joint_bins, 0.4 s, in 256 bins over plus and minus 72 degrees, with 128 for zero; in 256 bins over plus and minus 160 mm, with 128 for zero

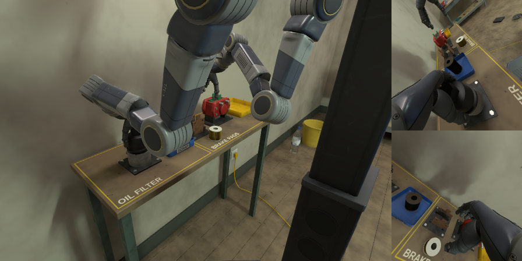R joints -65 23 79 117 -10 -85 -24, 451 -201 219, 0 0 -100, 100 2 0, 77, tips 15 1 125, 21 93 126, 4 93 126, -13 92 122, -28 94 108. L joints 7 28 -2 68 37 -94 -87, 497 139 107, 0 1 -100, -10 99 1, 81, tips 15 1 124, 21 -94 125, 4 -95 125, -12 -94 122, -27 -92 108. Torso joints 763. Base. Camera -158 505 496, 62 -65 -44, -72 -69 0

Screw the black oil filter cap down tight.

128 128 128 128 128 128 128 205 128 128 128 128 128 128 128 128 128 128 128 128 128 128 128 115 101 133 163 100 169 210 213 128 128 128 128 128 128 128 128 128 128 128 128 128 128 128 128 128 128 128
